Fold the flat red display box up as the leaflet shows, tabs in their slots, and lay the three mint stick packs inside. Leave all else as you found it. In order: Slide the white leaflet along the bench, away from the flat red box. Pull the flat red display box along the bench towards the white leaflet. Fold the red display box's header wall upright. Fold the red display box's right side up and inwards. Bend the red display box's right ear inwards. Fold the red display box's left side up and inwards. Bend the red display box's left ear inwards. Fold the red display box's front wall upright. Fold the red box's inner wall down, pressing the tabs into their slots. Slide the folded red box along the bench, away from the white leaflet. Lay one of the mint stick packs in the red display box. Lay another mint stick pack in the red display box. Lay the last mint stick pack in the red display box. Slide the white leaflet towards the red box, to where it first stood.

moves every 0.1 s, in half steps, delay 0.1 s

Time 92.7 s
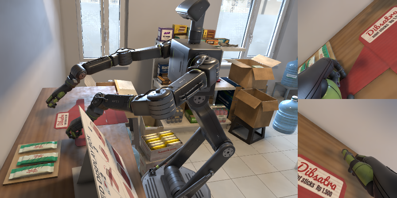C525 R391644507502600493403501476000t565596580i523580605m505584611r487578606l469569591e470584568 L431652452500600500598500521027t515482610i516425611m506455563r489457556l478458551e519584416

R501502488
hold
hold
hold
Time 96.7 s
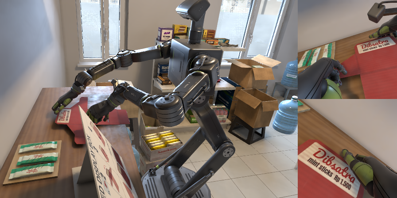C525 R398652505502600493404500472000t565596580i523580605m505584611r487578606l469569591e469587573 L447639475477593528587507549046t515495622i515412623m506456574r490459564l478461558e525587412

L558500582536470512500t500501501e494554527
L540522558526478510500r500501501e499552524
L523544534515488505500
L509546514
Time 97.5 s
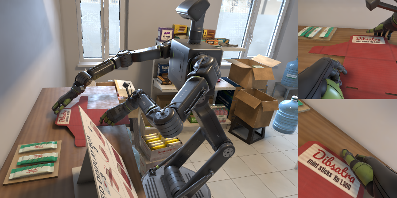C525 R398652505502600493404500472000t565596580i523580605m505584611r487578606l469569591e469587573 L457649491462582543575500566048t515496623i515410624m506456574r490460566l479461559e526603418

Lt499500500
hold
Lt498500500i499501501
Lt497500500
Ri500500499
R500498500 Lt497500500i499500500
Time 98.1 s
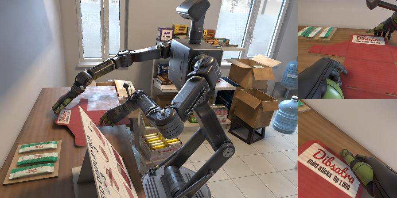C525 R398652505502600493404500472000t565596580i523580605m505584611r487578606l469569591e469587573 L457649491462582543575501566048t516496623i516411625m506456574r490460566l479461559e527604418

Lt496499500i498500500
hold
Lt496499500
Lt497500500
Ri500500501
R505490503500502500500
R510476508500506500500
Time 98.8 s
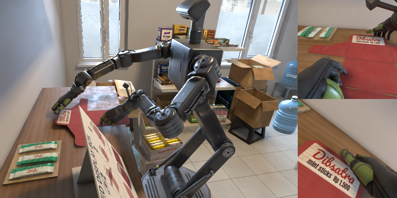C525 R398652505502600493404500472000t565596580i523580605m505584611r487578606l469569591e470587573 L457649491461582543575501566048t515496624i515411625m506456574r490460566l479461559e527604418

R516460510500506500500 Li499500499
R522450511500504500500 L504506501t497499499
R528442510
R535438510i501500499 Lt498499500
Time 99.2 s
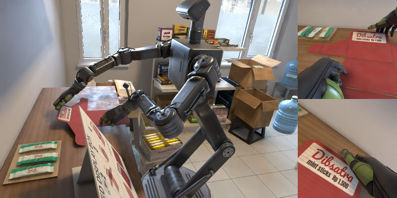C525 R401645507502600493403500476000t565596580i523581605m505584611r487578606l469569591e468583578 L457649491462582543575500566048t515496623i515411624m506456574r490460566l479461559e527604418

R544436512e495460540 Lt497499500
R554436514500500498500 Li500501500
R562440516501500494500i500499500
R570446518502500492500
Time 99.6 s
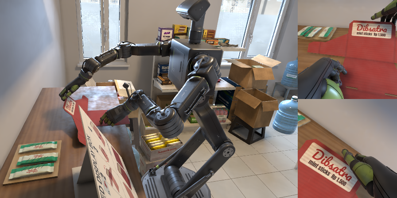C525 R410632509502600493403500476000t565596580i524581605m505584611r487578606l469569591e467575587 L457649491462582543575500566048t514496623i515410624m506456574r490460566l479461559e527604418

R575456521502500492500i499499500 Li499501501
R579466522502498490500
R582478520502498490500e505482532
R582488520504500491500 Lt497500500
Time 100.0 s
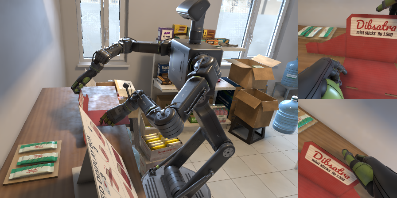C525 R426622513507600494403505476000t565596580i523580605m505584611r487578606l469569591e468571596 L457649491462582543575500566048t514496623i515410624m506456574r490460566l479461559e527604418

R578500519504500493500
R570508518
R562514516 Lt497500501
R552516514 Li500501500
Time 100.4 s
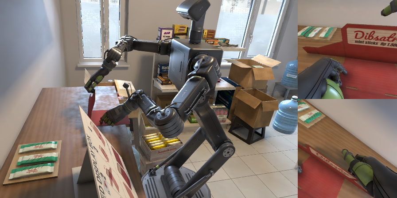C525 R443622517511599496403510476000t565596580i523580605m505584611r487578606l469569591e469570602 L457649491462582543575500566048t514496623i515410625m506456574r490460566l479461559e527604418

R537514510
R518506504 Lt497500500
R488494497e498492498
R459482489e495484485
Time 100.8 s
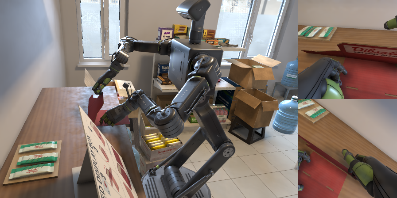C525 R450625519511599496404510476000t565596580i523580605m505584611r487578606l469569591e470572604 L457649491462582544575500566047t515496624i515411625m506456574r490460566l479461559e527604418

R434476483e493486476 Li499501499
R422480481499500504500e493494474
R418490480497500505500e493498474
R416500479496500507500
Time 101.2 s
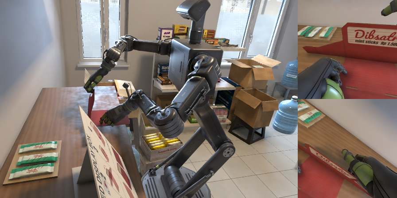C525 R438621516511599496403510476000t565596580i523580605m505584611r487578606l469569591e469569600 L457649491462582544575500566047t515496624i515411624m506456574r490460566l479461559e527604418

R416506479498500510500
R420508480498502510500 Lt496500499
R427500488498502508500 Li500500501
R433490495498500508500
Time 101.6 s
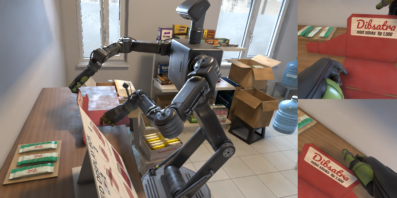C525 R419622511506600494403504476000t565596580i523580605m505584611r487578606l469569591e468571592 L457649491462582544575500566047t515496624i515411624m506456574r490460566l479461559e527604418

R453474518
R479460551e504478538
R494458574502496492500 Li500499500
R500470584506490473500
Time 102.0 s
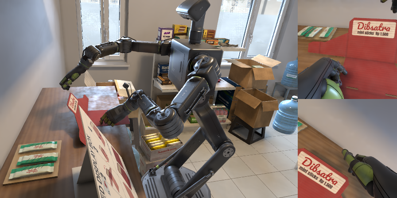C525 R409617515503600494403501476000t565596580i523580605m505584611r487578606l469569591e468569593 L457649491462582543575500566048t514496623i515412625m506456574r490460566l479461559e527604418

R499488578509486459500 Lt497500500i500499500
R497498567510482453500
R499506561511480451500
R499510559510480453500
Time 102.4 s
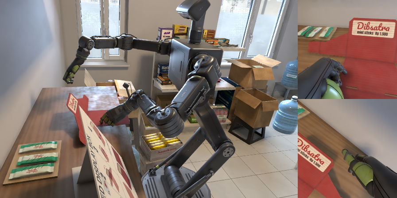C525 R409614532529596501410528468000t565596580i523580605m505584611r487578606l469569591e468566596 L457649491462582543575500566047t514496623i515411625m506456574r490460566l479461559e527604418

R502524554509484459500
R507546544506488471500
R507552532506492483500
R504528517
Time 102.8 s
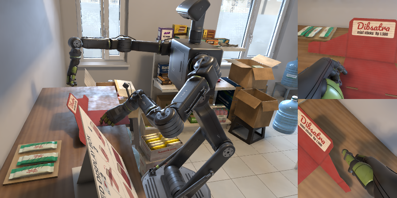C525 R410620544555583511426555460000t565596580i523580605m505584611r487578606l469569591e467569586 L457649491462582543575500566048t514496624i515411625m506456574r490460566l479461559e527604418

hold
hold
Li500498499
Rt501498501i500501502 Lt497500500
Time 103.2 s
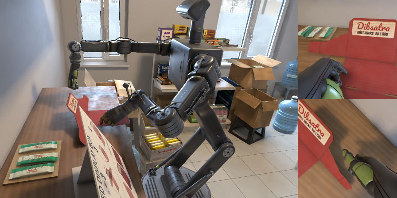C525 R411623546557581514429557460000t565596580i523580605m505584611r487578606l469569591e467571584 L457649491462582543575500566047t514496624i515411625m506456574r490460566l479461559e527604418

Rt509482512i498505510m500491497r500497499l500499500
Rt508450531i496515518m500476488r501483493l501492497 Lt497499500i499500500
Rt483422541i494521516m501466475r502468478l505480489
Rt448414531i494517507m502471470r503470470l508474477 Li499500501
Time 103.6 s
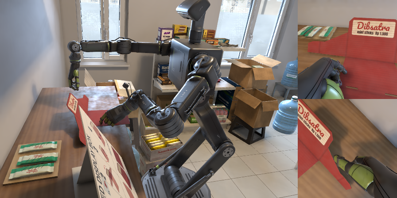C525 R411623546557581514429557460000t575564602i520593621m504566603r487566601l470563589e467571584 L457649491462582544575500566048t514496624i515410624m506456574r490460566l479461559e527604418

Rt446440514m501485478r502481470l506480476
Rt468468499i498502499m501495489l507491482
Rt487488497m500498495l505498492 Lt498498500i500501500
Rt493495498r500499497l502499495
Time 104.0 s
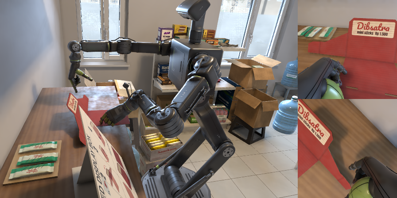C525 R411623546557581514429557460068t521491624i515603625m506545576r490541568l477539563e467571585 L457649491462582543575500566048t514496624i515410625m506456574r490460566l479461559e527604418

hold
Rt498499500
hold
Lt498497501
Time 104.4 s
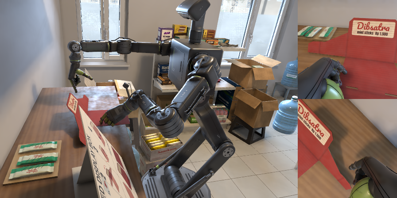C525 R411623546557581514429557460071t515487623i515603624m506543574r490540566l479539560e467571584 L457649491462582543575500566048t514496624i515410624m506456574r490460566l479461559e527604418

hold
R503504503t500503501i500499500 Li500502500
R505520503500500498500 L502508500
R509532504t500503501i500499500
R510538502500500498500t500507502i500496501m500500499r500500499l500501499
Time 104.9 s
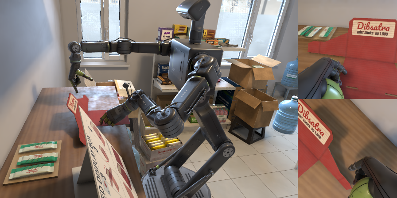C525 R411625546558580514429558460067t515490624i515600626m506543574r490540566l479539560e467572585 L457649491462582544575500566047t515495624i515410624m506456574r490460566l479461559e527604418

R509538504500502498500t500505501i500499500m501500500r500501500l500501500 Lt497498499
R511538505t500504500i500501499m500500501r500500501
R517534508502500498500t500502499m500500501r500500501l501500501
R528526510t500502499i500504498e504510536 Li499501500
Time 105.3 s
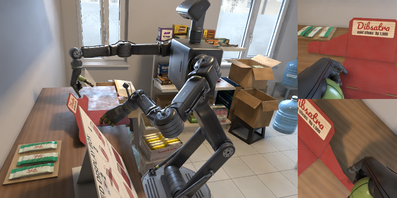C525 R413634546559580514430559461057t515496625i515593627m506543574r490540566l478539559e467576586 L457649491462582544575500566047t515496624i515411624m506456574r490460566l479461559e527604418

R541516511500500500500i500504498e509504559
R548500513496502501500i500504498 Lt497497500
R556486508493502503500t500504501i500504499m500500499r500500499l500500499
R563474504491500504500t500511501i500498500m500500497r500500497l500500498 L502508500t497496500
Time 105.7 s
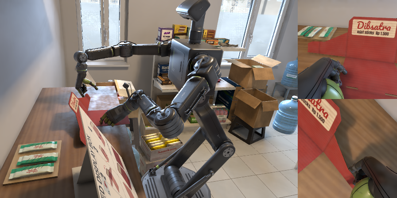C525 R421638549559580513429559461055t515498624i515593627m506543575r490540566l479539560e469578598 L457649491462582543575500566048t515496623i515410624m506456574r490460566l479461559e527604418

R567466494489500504500t500511501i500496501l500500497
R572464481487502505500t500510501i500496501m500500497r500500497
R571468467483504511500t500507500i500497500m500500497r500500497l501501498 Lt498496500
R565476455480506516500i500497500m500500497r500500497l501501498e521498544 Lt498495501i500502501
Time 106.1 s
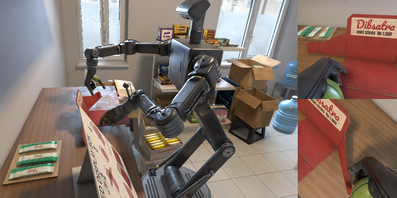C525 R434632547556583506427553457042t516509625i515590628m506543572r490540563l479539557e474577613 L457649491462582543575500566047t514495623i515410624m506456574r490460566l479461559e527604418

R557486445477508521500i500496500m500500497r500500497l501501498e519502535
R547496437476510525500t499488499i500505497m500500503r500500502l500499502e515506526
R535500434476512525500t499490499i500507497m500500506r500500505l500499505e507514508 Lt498495500
R519500434483514521500i500505498r500500505 Li500503500
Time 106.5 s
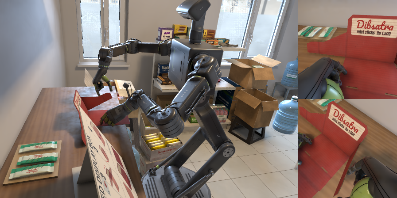C525 R446629535541590490417533455039t515511625i515587627m506543569r490540561l479540555e478577621 L457649491462582543575500566047t515495624i515410625m506456574r490460566l479461559e527604418

R506504438488516516500t500502500i500497500
R498508442493518513500i500496500 Lt498496500
R493510447495518511500t501508500i501493500m500500498r500500499l500500498
R489512448498516510500t501513499i501488500m500500497r500500497 Li499502500
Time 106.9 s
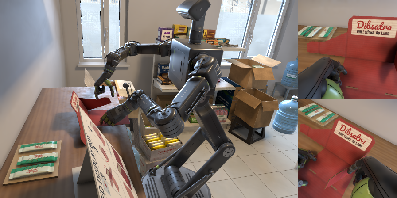C525 R447630521527593477409517462045t515506625i515589625m506543574r490540566l479539560e476581616 L457649491462582544575500566047t515495624i515411625m506456574r490460566l479461559e527604418

R485516449498516508500t501513499i501488500m500500497l501500497
R478520450498518508500t500517498i501483498m500500497r500500497l501501497
R472524453499520506500t500510499i501491499m500500497r500500497
R469526456498516502500t499494501i499505501m500500503r500500502l500500502e487512446 Li500502499
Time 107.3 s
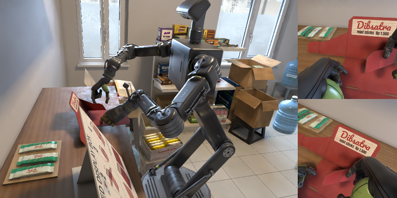C525 R443634510518594473404511474022t516521624i516573625m506544571r490540563l479540557e472585606 L457649491462582544575500566047t515495624i515411625m506456574r490460566l479461559e527604418

R467526462498510500500t500491501r500501504l500500503
R466522470500504498500i499509501m500500504l500500502
R473520482500502498500t500498500i499505500r500500502l500500501 Lt497495499i499501500
R485510493l500499501
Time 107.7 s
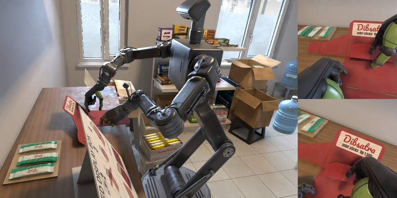C525 R436639501516594471402511482028t515518624i515577626m506543574r490541565l479540558e470587595 L457649491462582544575500566046t515495624i515411624m506456574r490460566l479461559e527604418

R505494505500498500500t500497500i500505499
R524476522500496500500 Lt498496500i499500501
R533464534501494494500t500499500i501499500 Lt498496500
R527460537508490483500i500496500
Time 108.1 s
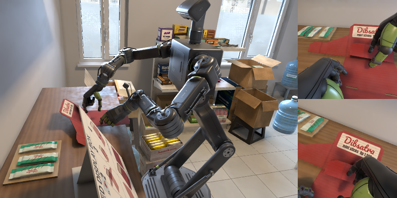C525 R436639502517594471403512481032t515515624i515582625m506543574r490540566l479539559e470587596 L457649491462582544575500566045t515494623i515412624m506456574r490460566l479461559e527604418

R515462536514488474500t500504500i500495500 Lt499496500
R507468532517488469500i500495500
R502472537516482467500t500499500i500499500
R497472551505468470500t500504500i501496500m500500499r500500499 Li500499500
